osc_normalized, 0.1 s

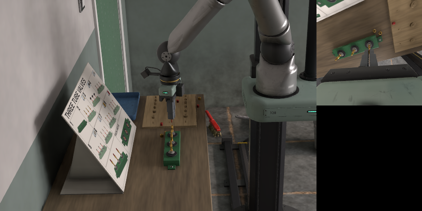R 211 -376 103, 0 0 -100, -97 24 0, 4. Base. Camera 1824 -294 893, -90 -7 -42, -5 100 -6

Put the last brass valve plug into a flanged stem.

[0.000, 0.000, -0.015, 0.006, -0.003, 0.000, 1.00, 0.000, 0.000, 0.000]
